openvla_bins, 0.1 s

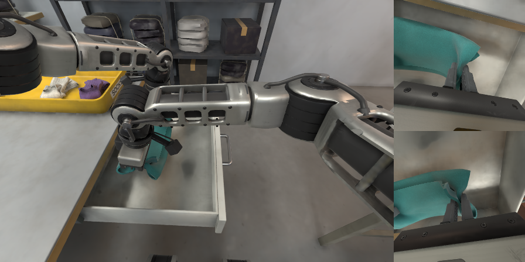R -151 87 456, -19 62 76, -7 77 -64, 9. L -144 -42 579, -20 73 65, 3 -66 75, 12. Base. Head 3 46. Camera 1092, 0 -70 -72

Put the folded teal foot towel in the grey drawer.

128 132 131 128 128 128 14 128 132 132 128 128 128 16 128 128 128 128 128
